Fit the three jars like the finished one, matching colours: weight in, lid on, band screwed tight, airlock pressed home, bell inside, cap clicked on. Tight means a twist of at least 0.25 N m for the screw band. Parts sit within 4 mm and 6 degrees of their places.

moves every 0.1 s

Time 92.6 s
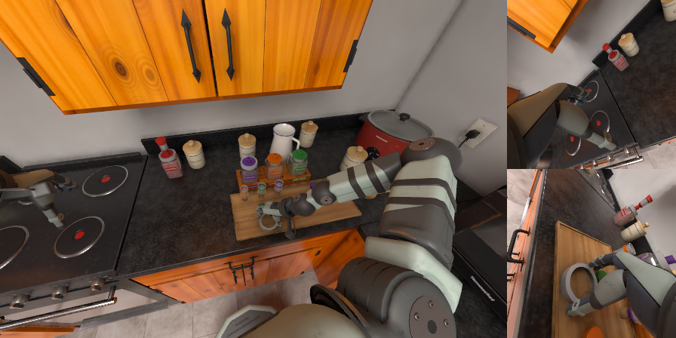C547 R515658331500600500415500552076t512494604i520581605m505585605r492534555e589562316 L402578301501600500543500410081t513510603i518411604m503411605r489410602e406514211

R500505498t500506500i500495500m500495500
R500502499i500495500m500495500
Rt500499500i499500500m500495500
Rm500495500
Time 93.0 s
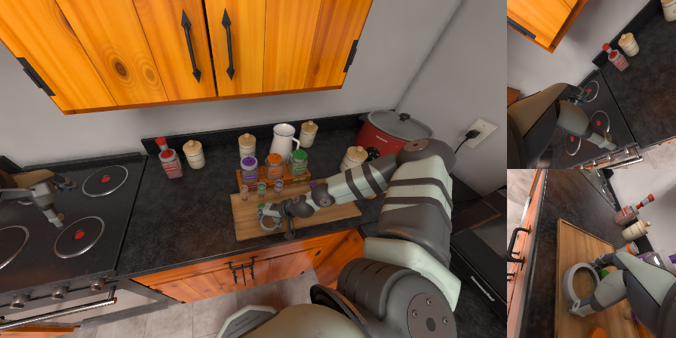C547 R515661331500600501415500552069t512496604i520578605m505579605r492534555e589563316 L402578301501600501543500410081t513510603i518411604m503411605r489410602e406514211

Rt500503501i500499500m500499500
Rt501514501i500494500m500498500r500500499
R500496499t501523501i500490501m500494500r500500497
R500489499500499500500t501527499i499488500m500490499
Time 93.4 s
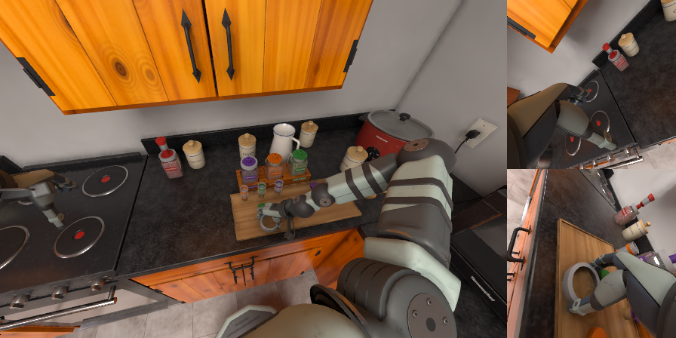C547 R515661331500600500415500552067t512498604i520577605m505578605r492534555e589563316 L402578301501600500543500410081t513510603i518411604m503411605r489410602e406514211

R501477501500498500500t501524499i499486500m500488499
R501465504500498500500r500500498e513485486
R502459511500497500500t501523500r500500498
R503459521500497500500r500500498
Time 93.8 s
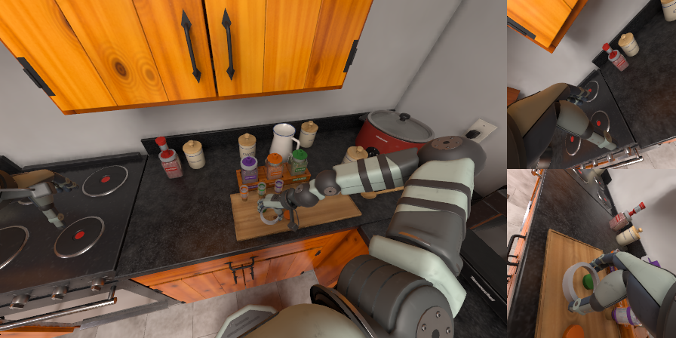C547 R516647334500600500413500549065t512499604i520577605m505577605r492534551e594557310 L402578301501600500543500410081t513510603i518411604m503411605r489410602e406514211

R505464530500497500500
R505471536500497499500r500500498
R505474541500497499500
R505476541500497500500
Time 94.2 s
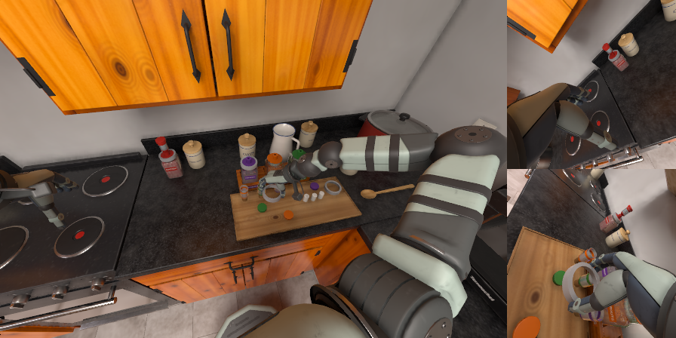C547 R518633350500600500411500545066t512499605i520577605m505577605r492534549e593550309 L402578301501600500543500410081t513510603i518411604m503411605r489410602e406514211

R506477540500497500500m500490499r500501498
R506476541500497500500
R505477541500497500500
R505479541500497500500
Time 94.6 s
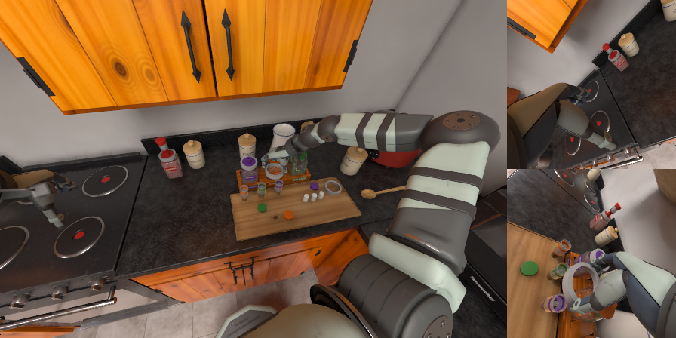C547 R520624367500600500409500541066t512499605i520577605m505577605r492535547e585545312 L402578301501600500543500410081t513510603i518411604m503411605r489410602e406514211

R505485542501497500500r499501499
R506495542501498500500
R505503535500498500500
R504506524
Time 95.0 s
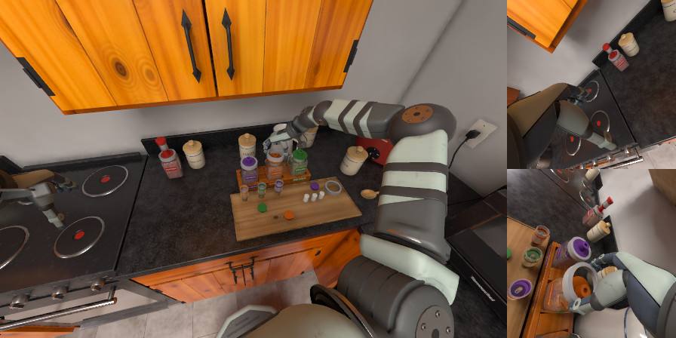C547 R523620387500600500407501536066t512499605i520577605m505577605r491536546e575547319 L402578301501600500543500410081t513510603i518411604m503411605r489410602e406514211

R503504512501499500500
R501501503
hold
hold
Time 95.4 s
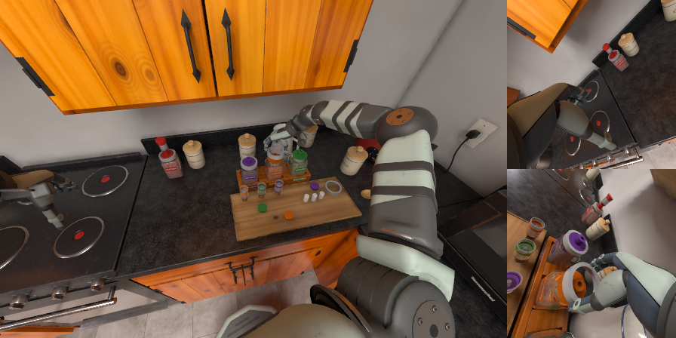C547 R524622391500600500406500535066t512499605i520577605m505577605r491536546e572549321 L402578301501600501543500410081t513510603i518411604m503411605r489410602e406514211

hold
R501504499501500504500
R502508499503500507500
R504509499504500508500
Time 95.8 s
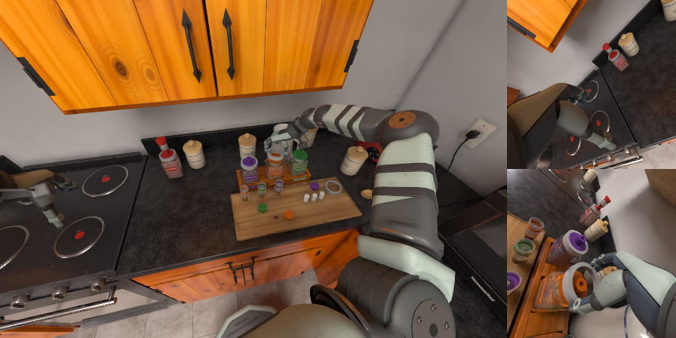C547 R524624391495600502407495535066t512499605i520577605m505577605r491536546e575551321 L402578301501600500543500410081t513510603i518411604m503411605r489410602e406514211

R504508498504500508500
R502507497502500505500
R499505499t502524499i498487500
R497503500
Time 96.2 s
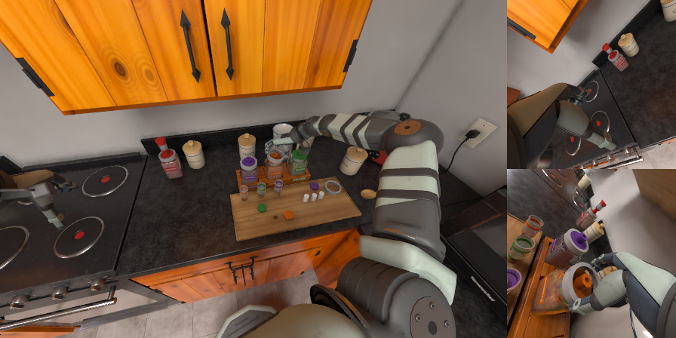C547 R524627391488599506407486535065t512499605i520577605m505577605r491536546e579555320 L402578301501600501543500410081t513510603i518411604m503411605r489410602e405514211

R495502500
R496502500499500497500
R498502499498500494500
R498503498497501492500
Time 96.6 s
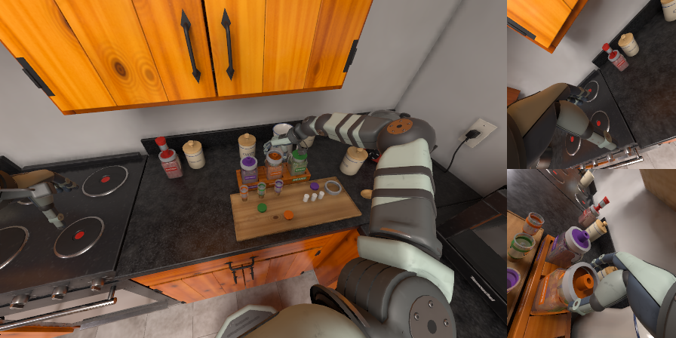C547 R523629391492600504407491535065t513499604i520577605m505577605r491536546e575554322 L402578301501600500543500410081t513510603i518411604m503411605r489410602e406514211

R499502499497501492500
R500500499498500495500
hold
hold
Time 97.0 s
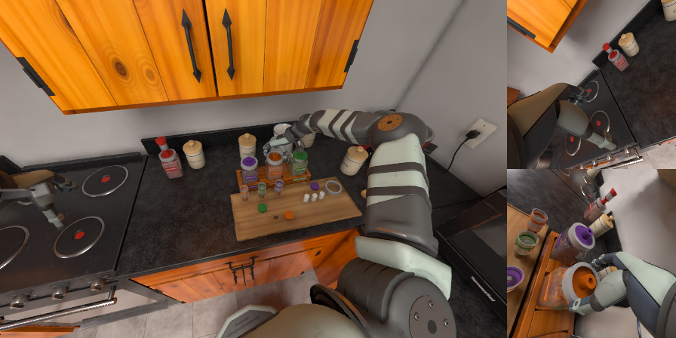C547 R524630391500600500407500536065t513499604i520577605m505577605r491536546e572553323 L402578301501600500543500410081t513510603i518411604m503411605r489410602e406514211

hold
R500499498
R500499498500508500500t500523500
R500499498500522500500e510499496
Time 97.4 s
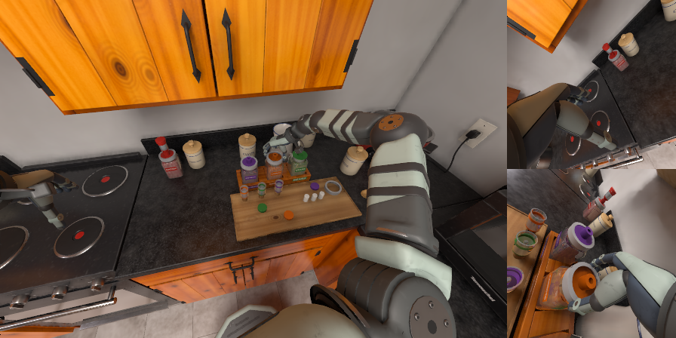C547 R524630391500600501408499540065t512499604i520577605m505577605r491536546e573552322 L402578301501600500543500410081t513510603i518411604m503411605r489410602e406514210

R501499499499534500500
R502499499499543499500
R501499498500547499500t502522500
R501499498500549500500
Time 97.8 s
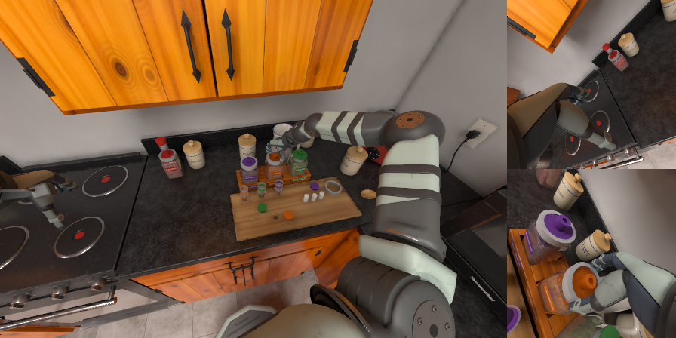C547 R524630391500600500448500586065t512499604i520577605m505578605r491536546e576550320 L402578301501600500543500410081t513510603i518411604m503411605r489410602e406514211

R501499498500549500500
R501500498500549499500e461496512
R501500498499549500500
R502500497499549500500
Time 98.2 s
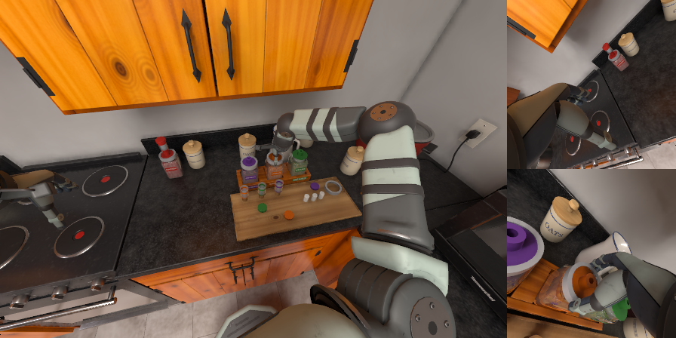C547 R524630391500600500511500599065t512499604i520577605m505577605r491536546e561547324 L402578301501600500543500410081t513510603i518411604m503411605r489410602e406514211

R502500497500546500500
R502500497500541500500
R501500497499529500500t500511501i499493501m500495500e458508502
R501499497499513500500t500501500i500501500m500500501
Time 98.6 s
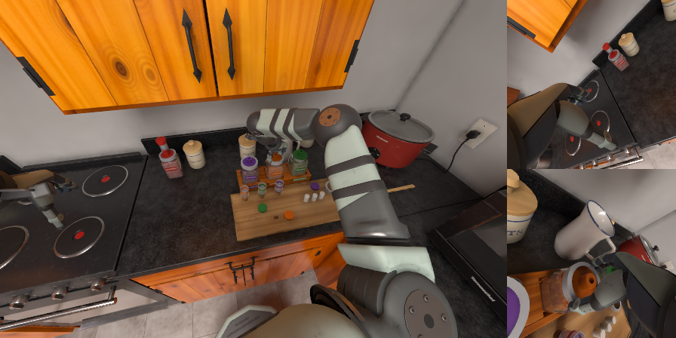C547 R525630391500600500571500570066t513499604i520578605m505577605r491536546e541550327 L402578301501600500543500410081t513510603i518411604m503411605r489410602e406514210

Rt500499500m500501500e490498498
hold
R502499498500500500500t500499500i499500500m500500499
Rt500499500i500501500m500501500
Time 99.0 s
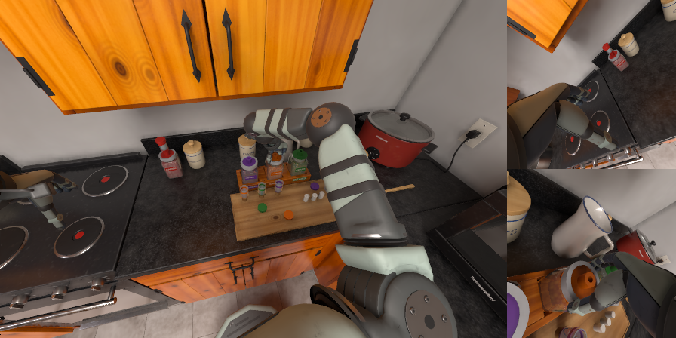C547 R525630390500600500573500568069t513497604i520580605m505579605r491536546e538549326 L402578301501600501543500410081t513510603i518411604m503411605r489410602e406514210

R500500499500491500500t500495500i500505500m500505500
R498499499500476500500t500493499i500509499m500509500r500499504
R499498498500462500500t500493499i500509499m500509500r500499505
R501499498500452501500i500505499r500500506
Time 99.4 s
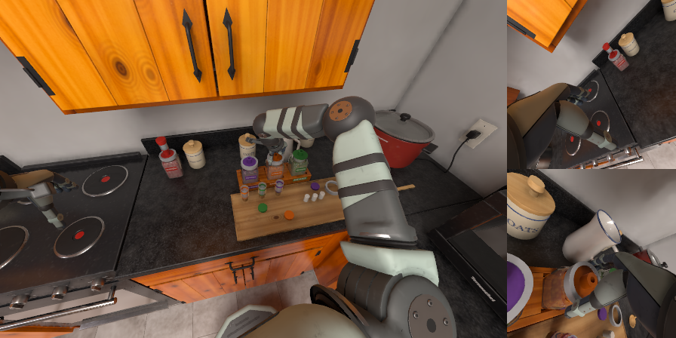C547 R524630390501600500546500589081t513491604i520588604m506587605r491535549e549545325 L402578301501600500543500410081t513510603i518411604m503411605r489410602e407514210

R502499499501448501500i500501500r501499505
R501499499501447501500
R500499500500447501500r500499503
R500499500500446500500
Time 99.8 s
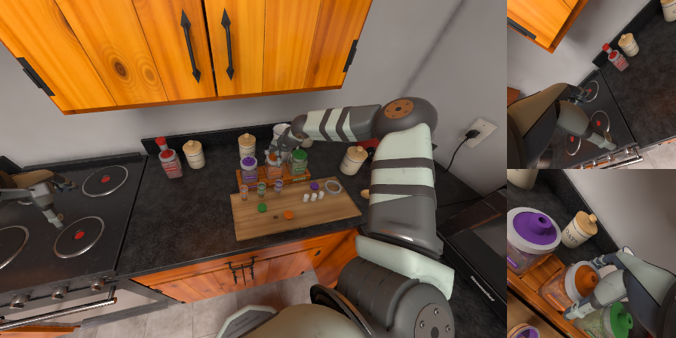C547 R524630390500600499469501595081t513489603i520590604m506589605r492534554e570545320 L402578301501600501543500410081t513510603i518411604m503411605r489410602e405514211

R500498501501446500500t500508501i500493501m500496500
R500499500501446501500t500510501i500492501m500495500
R501499499501450501500i500493501m500495500
R501499499500457500500t499506500i500495500m500495500
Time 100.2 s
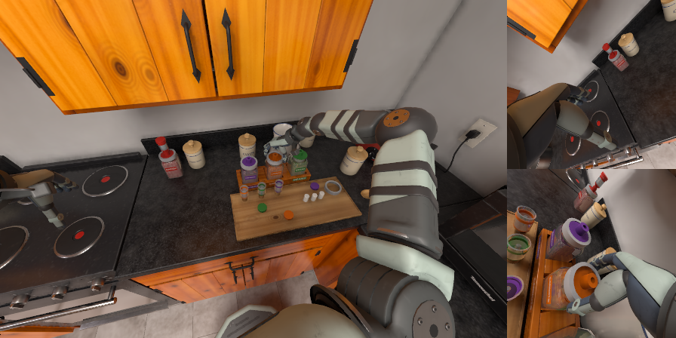C547 R524630391500600500410500544073t513498604i520582605m505585605r491534555e572550322 L402578301501600500543500410081t513510603i518411604m503411605r489410602e406514211

R500499499500469500500t500506500i500495500m500495500
R500499498500486500500t500507500i500499500m500495500
R500499497t500502500m500495500
Rt499506501i500496501m500498501
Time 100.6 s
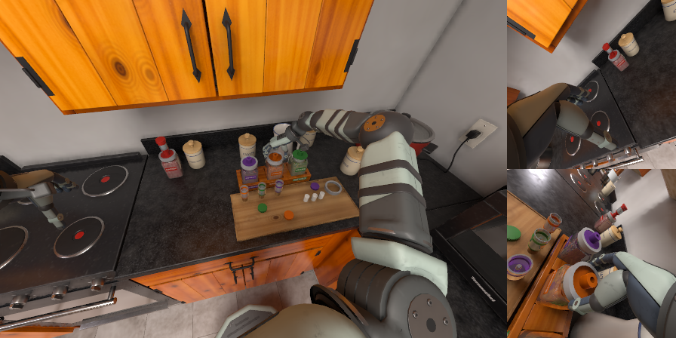C547 R525630391500600500401500517068t513501604i520582605m505581605r491534555e568553324 L402578301501600500543500410081t513510603i518411604m503411605r489410602e406514210

Rt500513500i500491501m500494500r500500498
Rt501522500i499487501m500490500
Rt501524499i499487501m500489500r500500498
R499499497r500500498
Rr500500498
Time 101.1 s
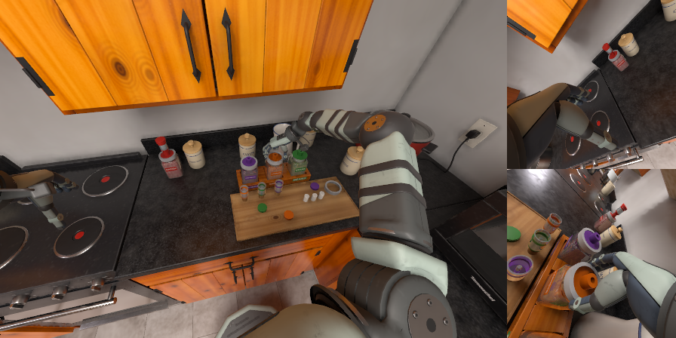C547 R524630390500600500402500517066t512502605i520580605m505580605r491534553e568553324 L402578301501600500543500410081t513510603i518411604m503411605r489410602e406514211

Rm500490499r500500498
Rt502523498r500500498
hold
R500499498500502500500r500500498
R500499498500513500500
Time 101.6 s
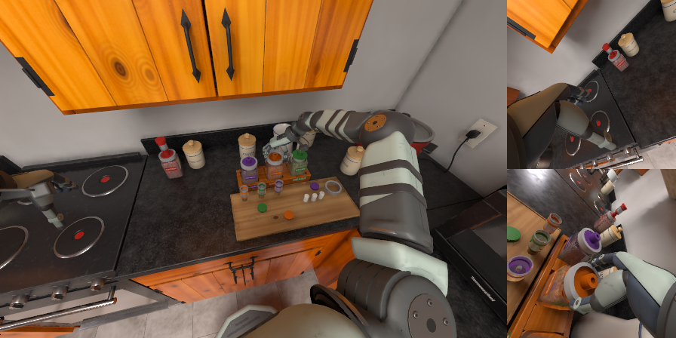C547 R524630390500600500402500519066t512502604i520580605m505580605r491534550e568553324 L402578301501600500543500410081t513510603i518411604m503411605r489410602e406514210

R500499498500526500500t503523499r500501498
R500500498500537500500
R500500498500543500500e513491491
R500500498500544500500r500501498
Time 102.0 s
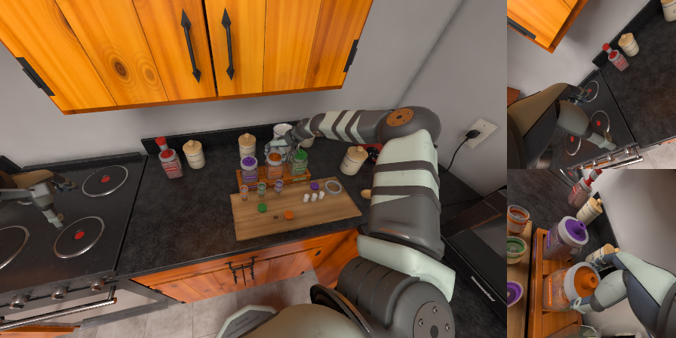C547 R524630390500600500424500565066t512502604i520580605m505581605r491535548e574548320 L402578301501600501543500410081t513510603i518411604m503411605r489410602e406514211

R500500498500545499500
R500500498500546499500
R500500498500545500500
R500500498500545500500
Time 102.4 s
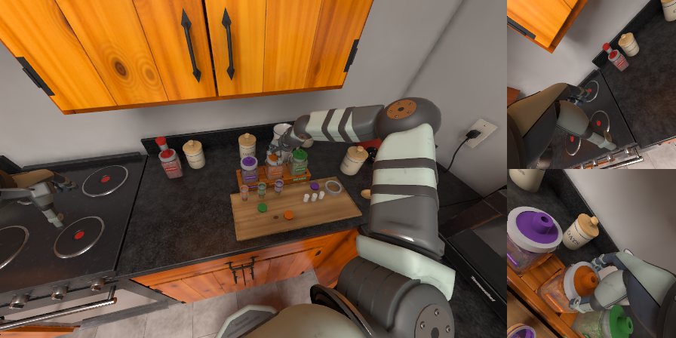C547 R524630390500600500482500598066t513502604i520580605m505581605r491536547e568543320 L402578301501600500543500410081t513510603i518411604m503411605r489410602e406514211

R500500498499546500500
R500501498499545500500e451507512
R500501498500544500500
R501500498500540500500
